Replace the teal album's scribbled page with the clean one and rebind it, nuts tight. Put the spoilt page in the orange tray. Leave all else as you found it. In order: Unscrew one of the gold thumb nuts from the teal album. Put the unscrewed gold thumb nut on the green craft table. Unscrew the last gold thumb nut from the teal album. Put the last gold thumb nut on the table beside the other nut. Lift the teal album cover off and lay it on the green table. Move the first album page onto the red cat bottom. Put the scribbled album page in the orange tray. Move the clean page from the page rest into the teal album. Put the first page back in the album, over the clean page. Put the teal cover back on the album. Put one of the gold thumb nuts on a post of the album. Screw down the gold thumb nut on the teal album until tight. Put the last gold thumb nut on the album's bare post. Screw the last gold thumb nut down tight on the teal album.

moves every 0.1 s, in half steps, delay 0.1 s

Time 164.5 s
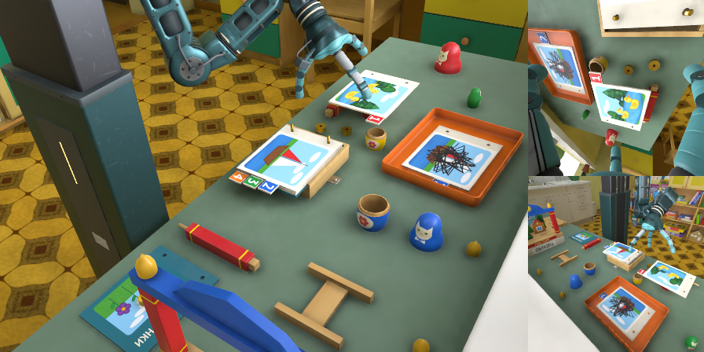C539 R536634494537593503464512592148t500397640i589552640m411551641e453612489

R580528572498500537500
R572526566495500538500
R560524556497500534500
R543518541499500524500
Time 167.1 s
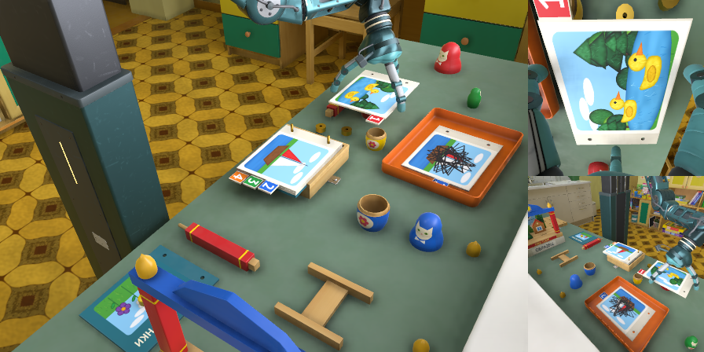C539 R558654515500600500462500592148t500398641i589551641m411551641e491589506

Rt500513509i490494508m509495507
Rt500511507i489494508m511494508
Rt500499498i497499501m502499501
Rt500502499i492495503m507496502
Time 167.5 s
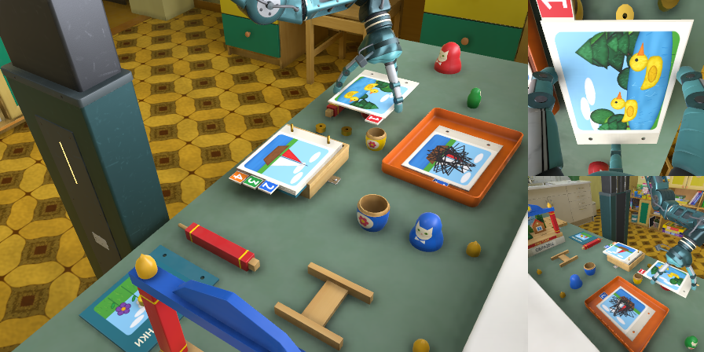C539 R558654515500600500462500592148t500407648i583548646m418547647e491589506

Rt500507501i487492505m512493504
Rt500510504i486492506m513493505
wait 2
R500498500
R500492500
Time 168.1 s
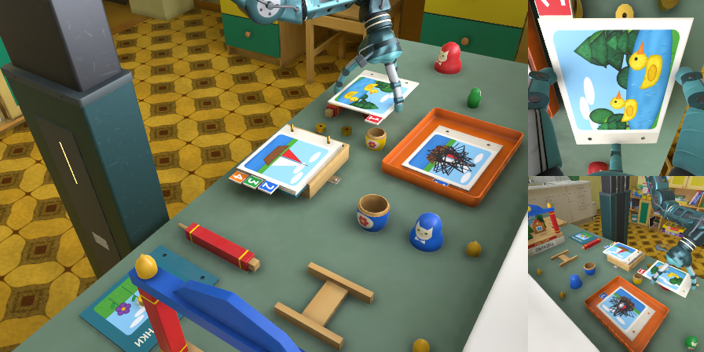C539 R558654515500600500462500592148t500407647i582547646m420546647e491589506

R500484500i488492506m510494505
R500474500
R500464500500498500500i488491506
R500458500i488491506
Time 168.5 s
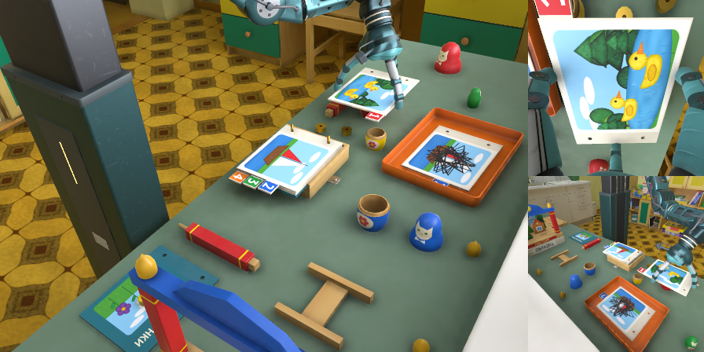C539 R558650515500600500462500592148t500407647i582547646m420546647e490589506

R500462500i488491506
R500470500t500510504i488491506
R500482500i489491506
Ri489491505m509494504
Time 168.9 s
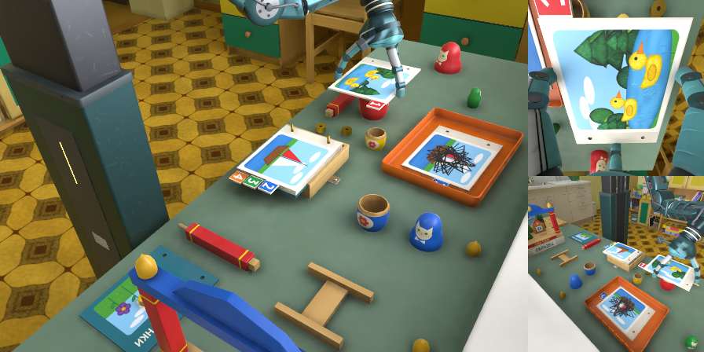C539 R558643515500600500461500592148t500407647i582547646m420546647e490589506

Rt501510504i489491506m509494504
Rt501510504i489490506m509494504
Rt501510504i489490506m509494504
R493498492t501510504i489490506m509494504
R483498481t501510504i489490506m508494504
R467496462t501510504i489490506m508494504
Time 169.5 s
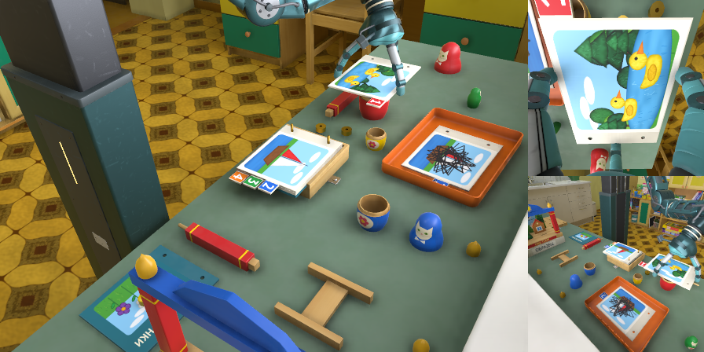C539 R557643515500600500461500592148t500407647i582547646m420546647e490590505

R451494445t501510504i489490506m508494504
R437494429t501510504i489490506m508494504
R428494419t501510504i489489506m508494504
R426494415t501510504i489489506m508494504
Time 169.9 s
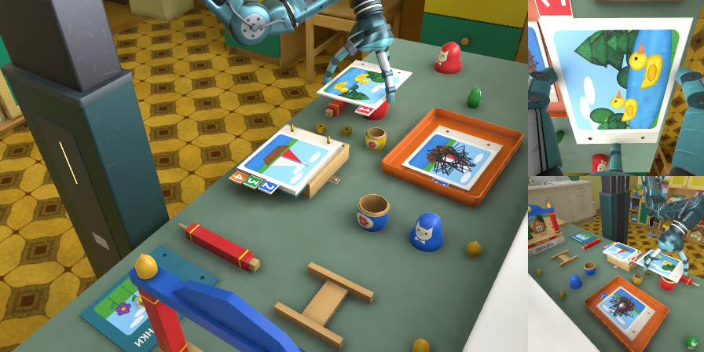C539 R548642504500600500461500592148t500407647i582547646m420546647e481599499

R423494416t501510504i489489506m508494504
R421498420t501510504i489489506m508494504
R421500420500498500500t501511504i489489506m507494504
R421502420t501511504i489489506m507494504
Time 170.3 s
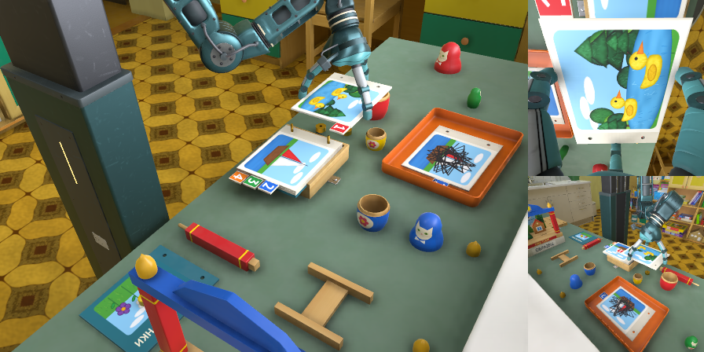C539 R530641485500600501461500592148t500407647i582547646m420546647e462610487

R419502419t501511504i489489506m507494504
R419504420497498501500t501511504i489489506m507494504
R420506421t501511504i489489505m507494503
R421512424t501511504i489489505m507494503
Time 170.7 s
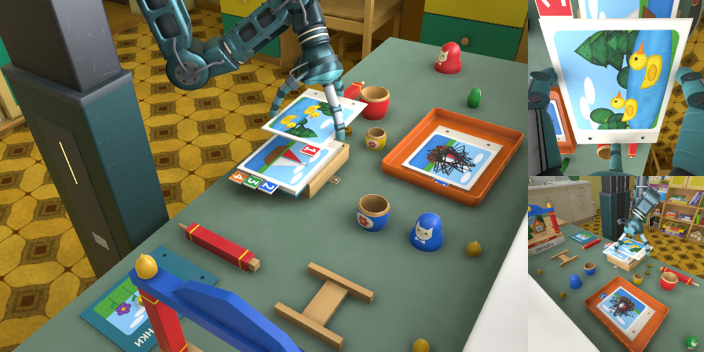C539 R514641468501600500460500591148t500408647i582547646m420546647e445613482

R423520425t501511504i489489505m507494503
R434526435t501511504i489489506m507494504
R446530447t501511504i489489506m507494504
R464526465t501511504i489489506m507494504
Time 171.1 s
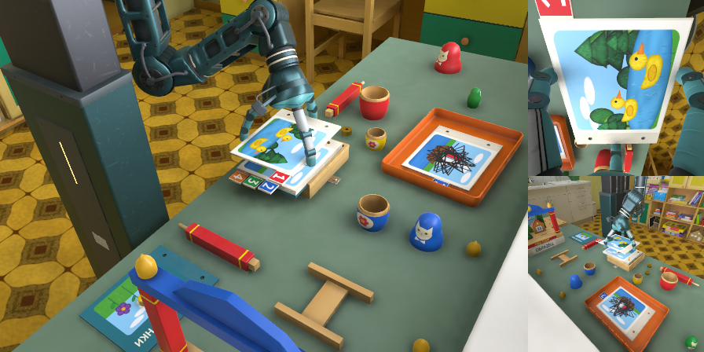C539 R499646453500600500460500591148t500408647i582547646m420546647e431614483

R477520478t501511504i489488506m507494503
R490510488t501511504i489488506m506495503
Rt501512504i489488506m506495503
R500500500t501512504i489488506m506495503
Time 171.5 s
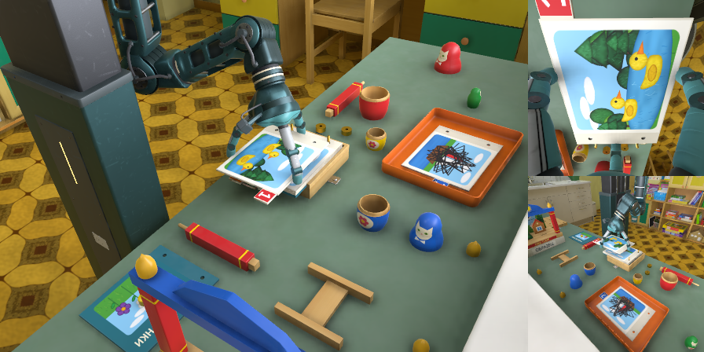C539 R495649449500600500460500591148t500408647i582547646m420546646e428614484

Rt501511504i489488506m506495503
R501500503t501510504i489488506m506495503
R505500507t501511504i489488506m506495503
R513500515t501511504i489488506m506495503
R524500529t501512504i489488506m506495503
